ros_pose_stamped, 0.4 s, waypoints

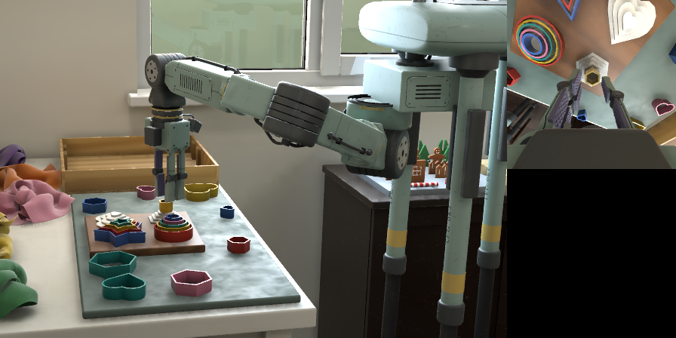R 649 -82 97, 0 0 -100, 52 -85 0, 35. Base. Camera 872 1527 547, -24 -94 -24, -97 24 2
pose: {position: {x: 0.6493, y: -0.0820, z: 0.0967}, orientation: {x: 0.963, y: 0.271, z: 0.001, w: 0.001}}
gripper: {position: 0.0350}
base: {forward: 0.0000, left: 0.0000, turn_left: 0.000}

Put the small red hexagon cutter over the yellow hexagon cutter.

pose: {position: {x: 0.5844, y: 0.0086, z: 0.1035}, orientation: {x: 0.998, y: 0.065, z: 0.001, w: 0.000}}
gripper: {position: 0.0510}
